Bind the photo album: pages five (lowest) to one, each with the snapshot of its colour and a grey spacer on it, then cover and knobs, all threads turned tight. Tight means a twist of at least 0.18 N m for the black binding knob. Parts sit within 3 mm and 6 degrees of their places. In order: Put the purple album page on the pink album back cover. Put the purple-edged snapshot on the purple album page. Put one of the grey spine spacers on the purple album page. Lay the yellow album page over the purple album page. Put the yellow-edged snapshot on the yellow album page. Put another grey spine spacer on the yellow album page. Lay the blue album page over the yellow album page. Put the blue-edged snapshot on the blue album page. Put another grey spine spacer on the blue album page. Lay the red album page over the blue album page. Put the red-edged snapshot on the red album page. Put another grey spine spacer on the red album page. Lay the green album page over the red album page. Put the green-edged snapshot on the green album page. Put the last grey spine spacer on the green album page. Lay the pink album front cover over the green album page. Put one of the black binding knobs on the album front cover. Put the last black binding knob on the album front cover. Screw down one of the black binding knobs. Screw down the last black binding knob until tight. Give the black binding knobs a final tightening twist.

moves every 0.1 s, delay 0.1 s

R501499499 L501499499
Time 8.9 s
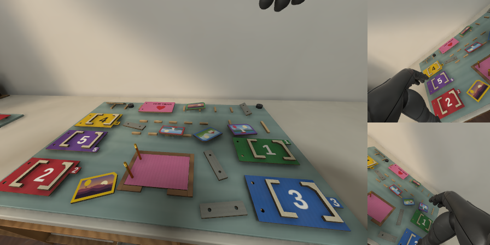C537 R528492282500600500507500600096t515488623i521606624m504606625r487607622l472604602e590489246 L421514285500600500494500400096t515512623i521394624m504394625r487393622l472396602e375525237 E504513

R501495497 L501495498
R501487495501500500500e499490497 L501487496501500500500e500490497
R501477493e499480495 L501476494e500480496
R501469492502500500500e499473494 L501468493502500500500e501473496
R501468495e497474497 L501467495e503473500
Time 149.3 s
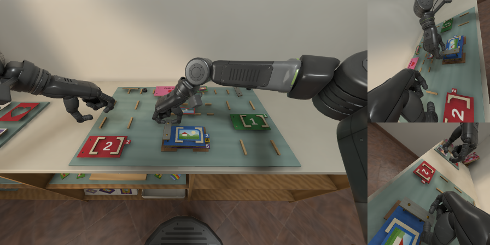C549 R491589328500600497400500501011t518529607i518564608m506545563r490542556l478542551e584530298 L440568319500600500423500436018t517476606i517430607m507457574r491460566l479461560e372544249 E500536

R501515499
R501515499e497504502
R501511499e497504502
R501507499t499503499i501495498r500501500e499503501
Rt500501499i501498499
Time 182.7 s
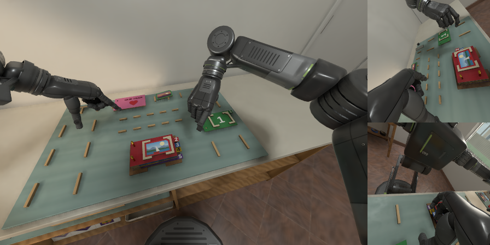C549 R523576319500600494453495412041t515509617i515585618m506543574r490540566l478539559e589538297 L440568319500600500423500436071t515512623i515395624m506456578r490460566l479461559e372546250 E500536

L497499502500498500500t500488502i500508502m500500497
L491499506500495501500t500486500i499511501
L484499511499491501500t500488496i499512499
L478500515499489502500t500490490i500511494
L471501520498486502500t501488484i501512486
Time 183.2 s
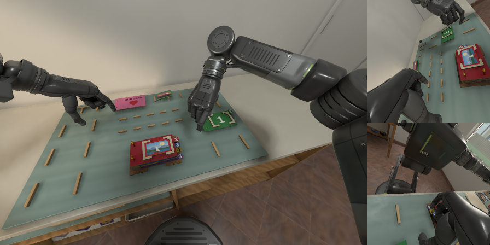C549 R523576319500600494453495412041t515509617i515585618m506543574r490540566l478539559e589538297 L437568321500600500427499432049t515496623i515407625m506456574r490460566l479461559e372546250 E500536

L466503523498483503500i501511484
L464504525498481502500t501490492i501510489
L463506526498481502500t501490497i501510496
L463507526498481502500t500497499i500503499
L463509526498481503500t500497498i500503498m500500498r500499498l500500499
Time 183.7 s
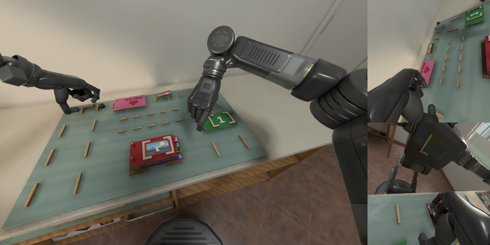C549 R523576319500600494453495412041t515509617i515585618m506543574r490540566l478539559e589538297 L420571332498600495448495415023t516479607i516427608m506456574r490460566l479461559e373547251 E500536

L462511526498481503500t500499500i500503500m501500500r499500500l500500501
L462513526497482502500m500500501l500500501e505498512
L462515526497481502500t500501500i500500501m500500501r500500501
L462515526498481501500t500497499i500503499m500500499r500500499l500500499
L462518526498481501500t500498500i500501500m500501500r501500500l501500500
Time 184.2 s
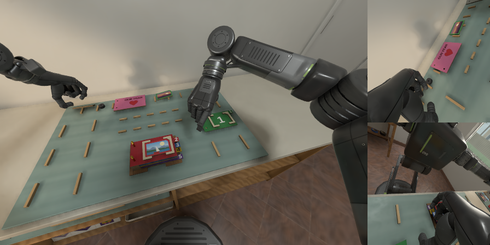C549 R523576319500600495453495412041t515509617i515585618m506543574r490540566l478539559e589538297 L400578346497599489480488403019t516477606i517430608m506456574r490460566l478461560e375547257 E500536

L461520527497481501500t500499499i500503499m500500499
L462521527497481501500t501500500i500499500m500500501r500500501
L465520525498482501500
L469518521498484501500
L474515518498487501500
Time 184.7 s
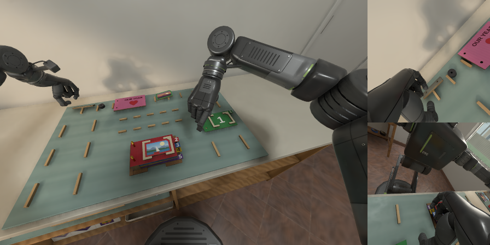C549 R523576319500600494453495412041t515509617i515585618m506543574r490540566l478539559e589538297 L383587358501599483508483402016t517475606i517432607m506457574r490460566l479461560e379548265 E500536

L482512513499491501500
L489509508500494501500
L495504503
hold
hold
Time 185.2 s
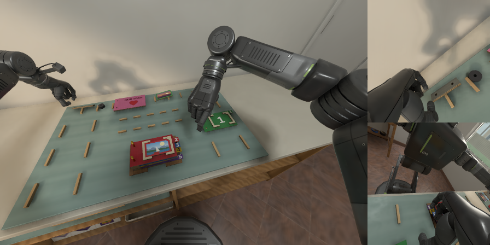C549 R523576319500600494453495412041t515509617i515585618m506543574r490540566l478539559e590538297 L374593364503598481523481404016t517475606i517431607m506457574r490460566l479461560e384550272 E500536

hold
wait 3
L501497499
hold
hold
hold
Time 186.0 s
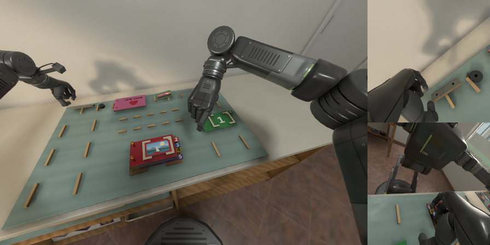C549 R523576319500600494453495412041t515509617i515585618m506543574r490540566l478539559e589538297 L374593364503598482523482404016t517475606i517431607m506457574r490460566l479461560e384550272 E500536

L502506499499500499500
L503513499e502502504
L503519498498500498500
L502519498
L502516498499500499500
L502511499
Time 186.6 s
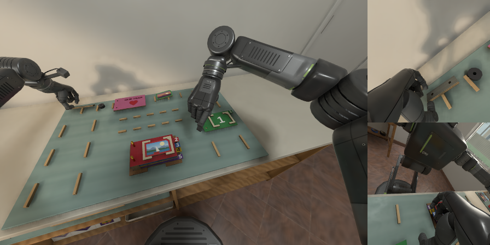C549 R523576319500600494453495412041t515509617i515585618m506543574r490540566l478539559e589538297 L375600364505598480522479405016t517475606i517431607m506457574r490460566l479461560e384552272 E500536

L502505499
hold
L501500499i500499501
Lt500498500i500502501
Lt500495500i500504501
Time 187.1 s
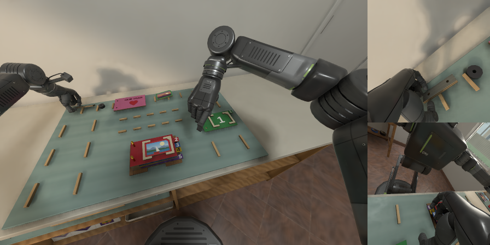C549 R523576319500600494453495412041t515509617i515585618m506543574r490540566l478539559e589538297 L375602364505598480522479405015t517475606i517432607m506457574r490460566l479461560e384552272 E500536

Li500504501
Li500504500
Lt500498500i500505500
Lt500502500i500501500r500500499
R501499499 Lt500499499i500503499m500500498r500500498l500500498
Lm500500497r500500497l500500497
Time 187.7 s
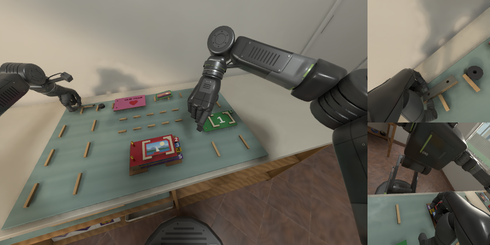C549 R523576319500600494453495412041t515509617i515585618m506543574r490540566l478539559e589538297 L375602364505598480522479405011t517472606i518435607m506457574r490460566l479461559e385552272 E500536

Lt500497499i500504499m500500497r500500497
Li501504499m500500497r500500497l500500497
Lm500500497r500500497
Lt501497499m500500497r500499498l500499498
Lm500500497r500499498
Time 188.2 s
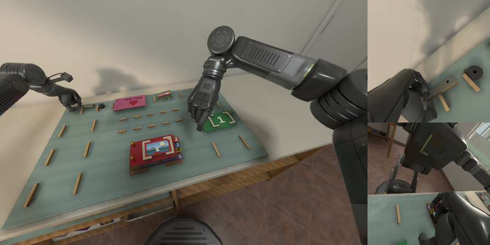C549 R523576319500600494453495412041t515509617i515585618m506543574r490540566l478539559e589538297 L375602364505598480522479405009t518470606i518436607m506457569r490460561l479461555e385552272 E500536

Ll500499499
L501498498
L501494498
L501490498
L501487499t500497499i501505498m500499499r499499499l500500499
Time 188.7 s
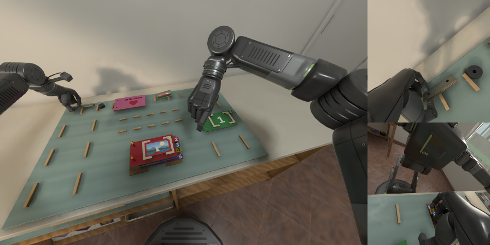C549 R523576319500600494453495412041t515509617i515585618m506543574r490540566l478539559e589538297 L375601364505598479522479405009t518470606i518436608m506457567r490459560l478460554e385552272 E500536

L502486496
L504485492501500500500t500496499i501506498m500499498r500499498l500499498
L507486481504499501500
L511491468507499502500m500500498r500499498l500499498
L515497456509500502500
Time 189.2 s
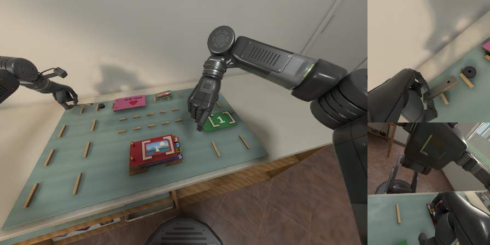C549 R523576319500600494453495412041t515509617i515585618m506543574r490540566l478539559e589538297 L377596359504598482523482404009t518470606i518436608m506455565r490458558l478459552e382550268 E500536

L518500451510501502500
L519501452509500502500
L517501459508500502500
L513503469506500501500
L508506481
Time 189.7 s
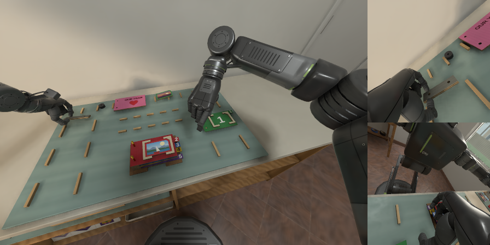C549 R523576319500600494453495412041t515509617i515585618m506543574r490540566l478539559e589538298 L384597338500600499524499403009t518470606i518436608m506455564r490458557l478458551e369552239 E500536

L504509490
L502509496
L500507499
L500506500
L501505499501500500500t500498499i500503498
